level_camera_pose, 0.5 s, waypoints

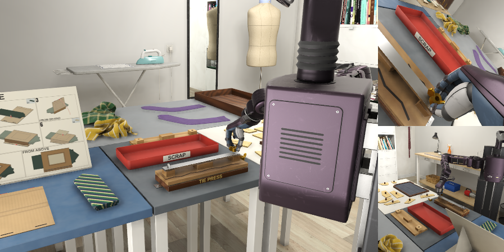R 155 412 1117, 0 100 0, -66 -1 75, 12, tips 12 25 104, 20 50 106, 5 49 105, -8 34 53, -18 33 48. Base. Camera 485, 0 29 96, 100 0 0
R539603529500600500434499575012t500500500i500500500m500500500r500500500l500500500 B500500500

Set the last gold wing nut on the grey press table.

R557602530500600500428500569000t501506499i499496499m500498499r500501497l501501497
